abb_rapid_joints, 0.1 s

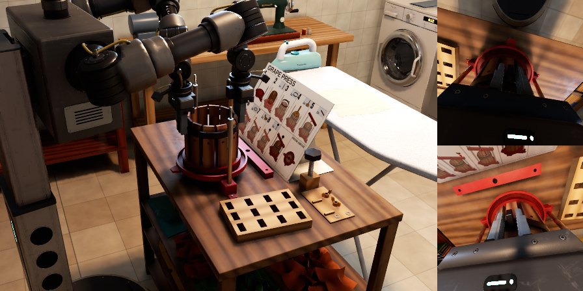R joints 104 6 -121 84 -63 17 -4, 568 -93 991, 0 -1 -100, -14 -99 1, 25. L joints 105 -13 -109 107 -64 7 22, 365 -64 990, 0 0 -100, 14 99 0, 25. Torso joints 803. Base. Camera -248 -1225 1681, 47 73 -50, 84 -54 1
T_ROB_R: MoveAbsJ [104.4,6.3,-120.8,83.9,-62.7,17.1,-4.0], vmax, fine, tool0;
T_ROB_R: g_MoveTo 24.7;
T_ROB_L: MoveAbsJ [105.0,-13.3,-109.2,107.2,-64.2,7.4,21.7], vmax, fine, tool0;
T_ROB_L: g_MoveTo 24.7;
Set_torso [802.8];
Set_base [0.0,0.0,0.0];

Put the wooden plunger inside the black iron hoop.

T_ROB_R: MoveAbsJ [105.3,6.4,-120.4,84.2,-63.3,17.7,-3.8], vmax, fine, tool0;
T_ROB_L: MoveAbsJ [106.6,-12.8,-107.6,107.9,-64.9,9.0,22.2], vmax, fine, tool0;
